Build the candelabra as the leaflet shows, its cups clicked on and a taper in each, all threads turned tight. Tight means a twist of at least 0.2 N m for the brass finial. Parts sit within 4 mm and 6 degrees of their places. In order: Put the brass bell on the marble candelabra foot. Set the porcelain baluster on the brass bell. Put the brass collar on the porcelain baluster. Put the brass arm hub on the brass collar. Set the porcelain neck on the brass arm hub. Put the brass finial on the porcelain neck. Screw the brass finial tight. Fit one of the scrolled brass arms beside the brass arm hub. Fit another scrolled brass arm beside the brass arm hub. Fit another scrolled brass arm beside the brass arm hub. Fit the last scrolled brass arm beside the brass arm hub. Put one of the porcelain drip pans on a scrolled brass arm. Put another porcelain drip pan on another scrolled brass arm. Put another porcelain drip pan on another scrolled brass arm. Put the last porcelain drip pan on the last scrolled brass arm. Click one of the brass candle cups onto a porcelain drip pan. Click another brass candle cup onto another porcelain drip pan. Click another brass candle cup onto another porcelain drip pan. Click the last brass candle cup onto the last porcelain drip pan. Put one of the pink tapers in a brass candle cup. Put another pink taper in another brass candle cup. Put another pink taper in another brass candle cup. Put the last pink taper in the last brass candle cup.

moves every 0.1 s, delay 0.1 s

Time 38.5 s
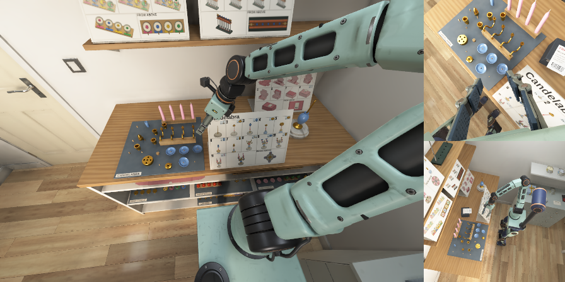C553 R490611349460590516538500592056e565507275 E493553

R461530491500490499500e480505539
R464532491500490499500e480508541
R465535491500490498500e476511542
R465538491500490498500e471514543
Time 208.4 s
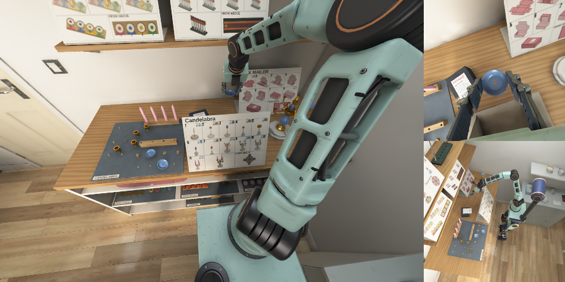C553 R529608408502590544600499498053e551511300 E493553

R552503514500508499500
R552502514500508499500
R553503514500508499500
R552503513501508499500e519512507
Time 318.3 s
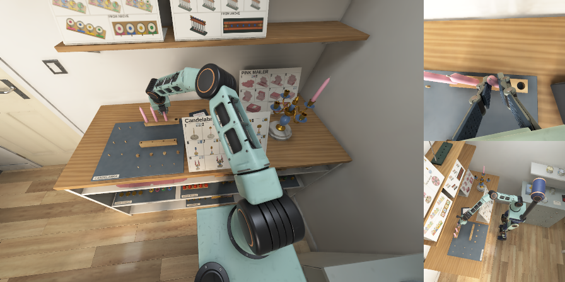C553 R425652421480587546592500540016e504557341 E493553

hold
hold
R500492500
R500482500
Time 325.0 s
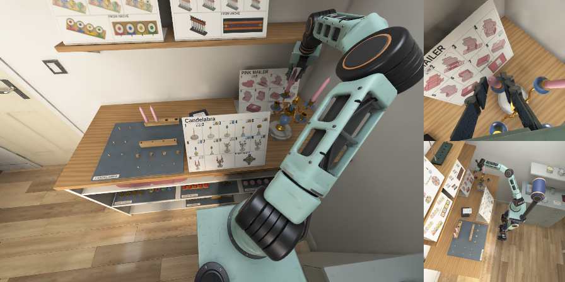C553 R609599428523589540590496457031e577532313 E493553

R473484477501498500500
R461492479500496501500
R451501484499494501500
R448505488500493500500
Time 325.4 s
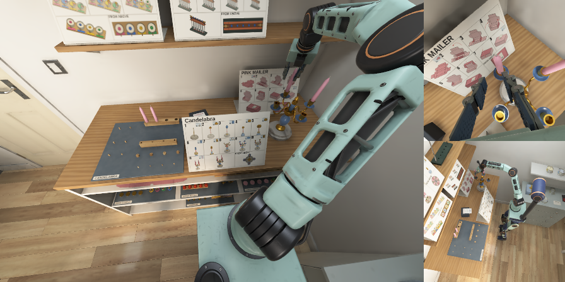C553 R598593419521588542592497460037e573522303 E493553

R447507489500493500500e486486488
R446507489500493501500
R448507489500493501500
R447507489500493501500
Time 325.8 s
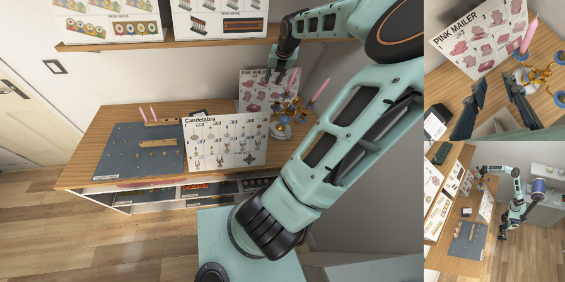C553 R575596413517588544595497470037e565514297 E493553

R446507489500493501500
R447507489499493501500
R447508489499493501500e487495498
R446507489500493501500e488496498
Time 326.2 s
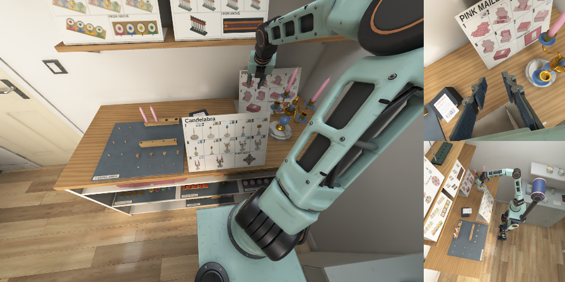C553 R551599409512588546598497480037e557510294 E493553

R448507489500493500500e487496499
R447507489500493500500e486496501
R445507489500492501500
R447508489500493501500
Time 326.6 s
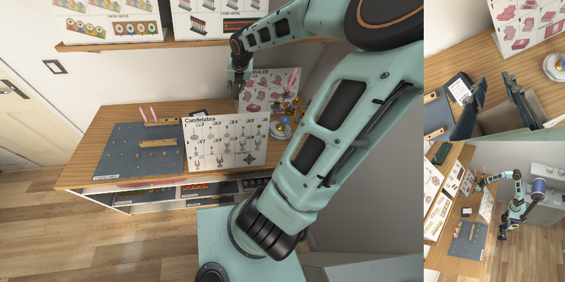C553 R528603404507588547600497490037e551508294 E493553

R447508488500493501500
R447507489500493501500
R446507489500493501500e488503509
R447507489500493501500e489504511
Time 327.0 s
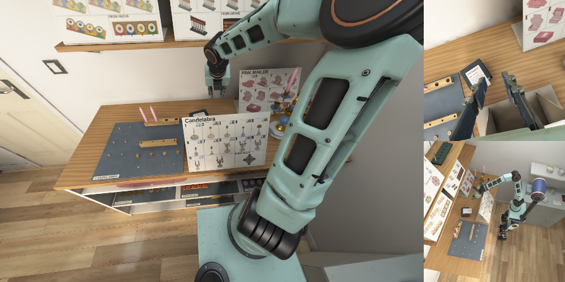C553 R505606399501588548600498501037e544508297 E493553

R447507489501493501500e487504512
R446507488501492501500
R447508488500492500500
R448509490500493501500
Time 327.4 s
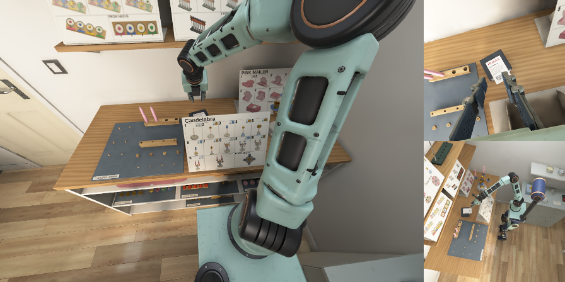C553 R481609394495587549599498512037e538509302 E493553

R449514501500493501500
R453520512500493501500e482523535
R455524517500493501500e481527537
R455524518501493501500e478529533
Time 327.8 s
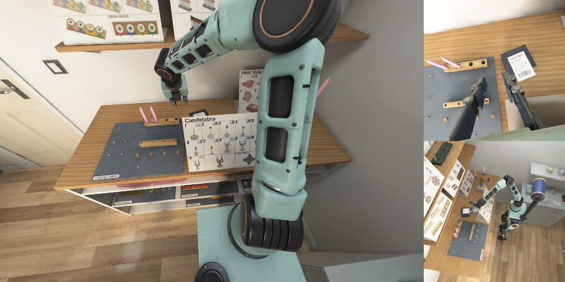C553 R459615394490587547597499522037e529516314 E493553

R455524518501493501500
R456524519501493501500
R455524520501493501500
R454524519501493501500
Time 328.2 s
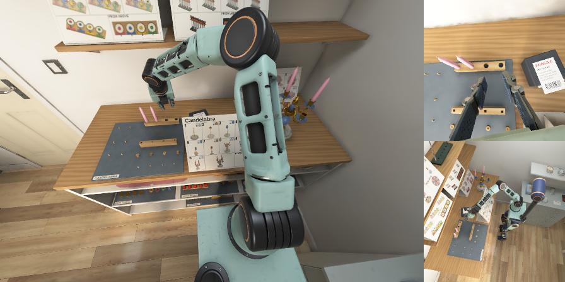C553 R439626402485587546595499532037e518530327 E493553

R456524519501493501500
R457523519501493501500e473540516
R465518516502494501500e478535512
R475513511502496501500
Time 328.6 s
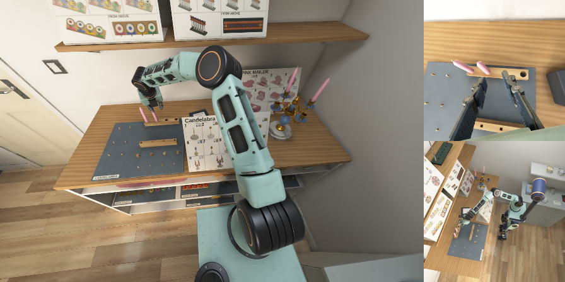C553 R419637410480588544591500542037e504548336 E493553

R487506507
R497501503501499501500
R501499501
hold
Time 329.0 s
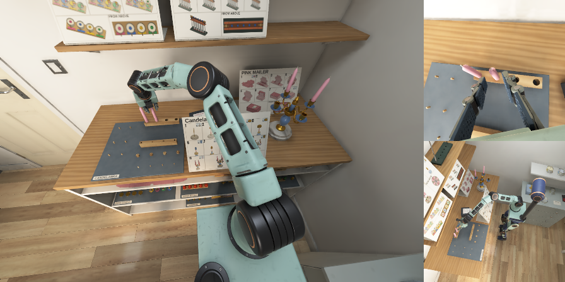C553 R412640413478587544589499546037e499555338 E493553

R500502501
R498510505
R495518510500500501500
R493521511
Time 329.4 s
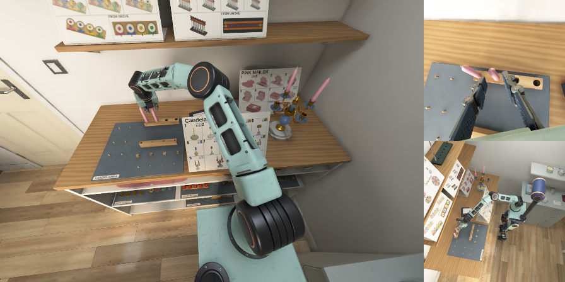C553 R412642415477587545589500546037e499556338 E493553

R494519509
R496515508500500500500
R497512507
R498507504
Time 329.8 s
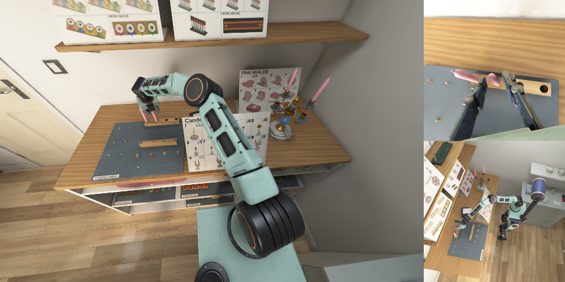C553 R410650419477587544589500546037e495565340 E493553

R499502501
hold
R500500500500500500471
hold
